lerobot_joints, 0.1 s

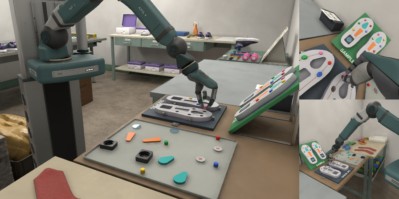R joints -30 46 90 7 0, 621 342 57, 0 0 -100, 87 50 0, 0, tips 15 37 125, 16 59 126, 7 44 67. Torso joints 624. Camera 1171 -351 388, -74 58 -34, 62 79 0
{"j1.pos": -30.1, "j2.pos": 46.2, "j3.pos": 90.0, "j4.pos": 6.9, "j5.pos": 0.1, "grip.pos": 0, "thumb_x.pos": 15.1, "thumb_y.pos": 36.6, "thumb_z.pos": 124.9, "index_x.pos": 15.6, "index_y.pos": 58.9, "index_z.pos": 125.7, "middle_x.pos": 6.5, "middle_y.pos": 44.0, "middle_z.pos": 66.7, "t1.pos": 624.1}

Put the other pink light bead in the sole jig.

{"j1.pos": -30.1, "j2.pos": 46.2, "j3.pos": 90.1, "j4.pos": 6.7, "j5.pos": 0.2, "grip.pos": 0, "thumb_x.pos": 16.1, "thumb_y.pos": 43.8, "thumb_z.pos": 123.0, "index_x.pos": 16.6, "index_y.pos": 51.9, "index_z.pos": 123.7, "middle_x.pos": 6.4, "middle_y.pos": 43.9, "middle_z.pos": 67.2, "t1.pos": 624.1}
